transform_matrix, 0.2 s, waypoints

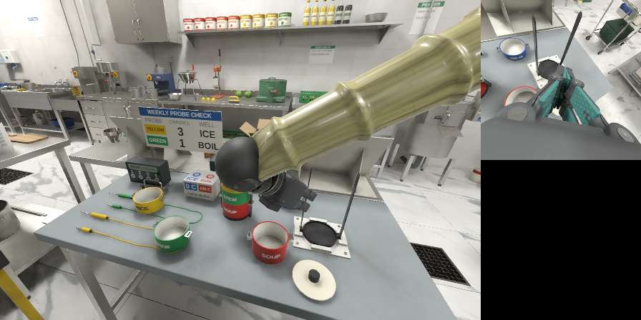R 499 -202 243, 35 -70 -63, -89 -45 0, 0. Head -6 26. Camera 142 -10 530, 89 -9 -44, -10 -99 0
matrix: 0.286 -0.891 0.353 0.499 -0.557 -0.454 -0.695 -0.202 0.779 0.003 -0.627 0.243; gripper: 0.000
head: -0.103 0.453

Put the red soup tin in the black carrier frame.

matrix: 0.287 -0.891 0.353 0.501 -0.557 -0.455 -0.695 -0.191 0.780 0.003 -0.626 0.221; gripper: 0.035
